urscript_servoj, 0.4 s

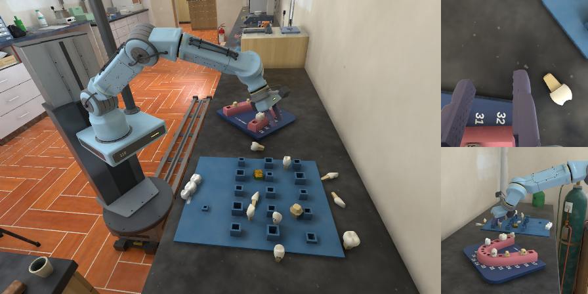R joints -8 51 30 66 -66 54 -144, 754 234 97, 53 -2 -85, 1 -100 3, 38. Torso joints 451. Camera 1017 -368 491, -51 61 -61, 79 61 -6
servoj([-0.1317, 0.8820, 0.5204, 1.1521, -1.1545, 0.9478, -2.5120])
rq_move(119)
set_torso([0.451])

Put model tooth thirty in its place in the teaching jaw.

servoj([-0.0123, 0.9067, 0.4581, 1.1445, -1.2176, 0.7429, -2.4002])
